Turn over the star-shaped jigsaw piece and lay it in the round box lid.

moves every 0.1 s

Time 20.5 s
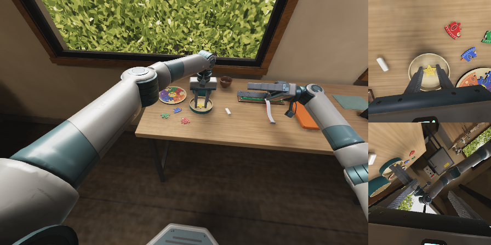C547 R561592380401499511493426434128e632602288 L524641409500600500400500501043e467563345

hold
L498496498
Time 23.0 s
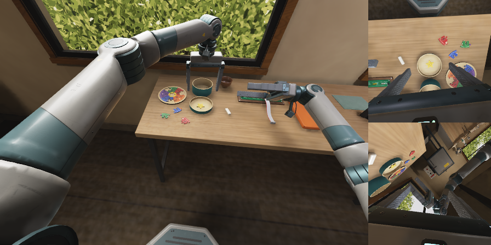C547 R561592380401499511493426434128e632602288 L523608404500600500400500501128e459545347

hold
hold
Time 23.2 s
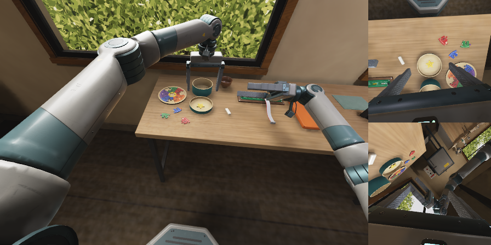C547 R561592380401499511493426434128e632602288 L523608404500600500400500501128e459545347

hold
hold
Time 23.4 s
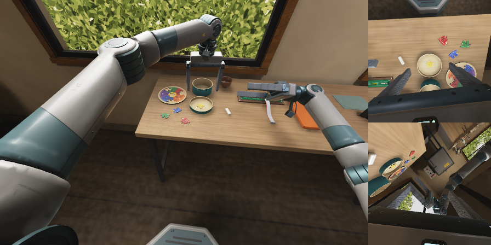C547 R561592380401499511493426434128e632602288 L523608404500600500400500501128e459545347

done
